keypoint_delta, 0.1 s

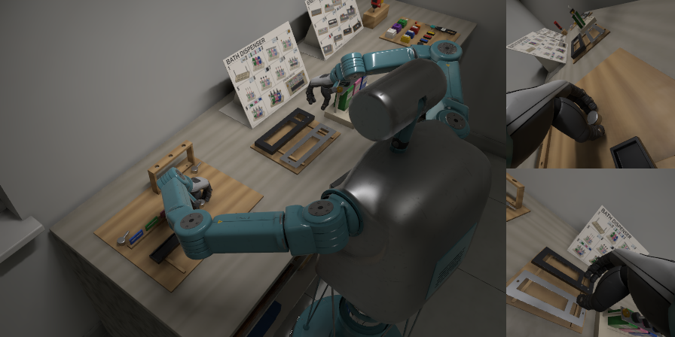R 234 915 1216, 0 100 0, -65 0 76, 35, tips 15 22 124, 24 72 125, 7 72 125. L -170 1115 924, 0 100 0, -47 0 -88, 33, tips 15 -23 124, 24 -71 125, 6 -71 125. Base. Camera 1139, 0 72 70, 100 -1 0

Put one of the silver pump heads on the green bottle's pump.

R500500500503500497497500503t500500500i500500500m500500500 L500500500505500509494500490t500492500i500508500m500508500
